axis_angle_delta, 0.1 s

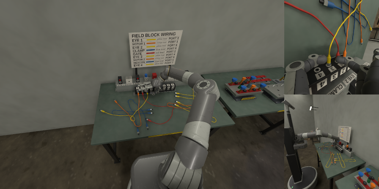R 724 -14 62, -2 58 -81, -1 81 58, 25, tips 0 -25 158, 30 124 157, 0 23 160, -30 122 160. Base. Head -8 47. Camera 19 145 815, 67 -9 -73, -14 -99 0

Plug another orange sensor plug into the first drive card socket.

position: -2.2 1.5 2.1; rotation: -0.96 -0.02 0.28 5.4; gripper: 2.5; thumb: 0.0 0.0 0.0; index: 0.0 0.0 0.0; middle: 0.0 0.0 0.0; ring: 0.0 0.4 -0.4
base: 0.0 0.0 0.0
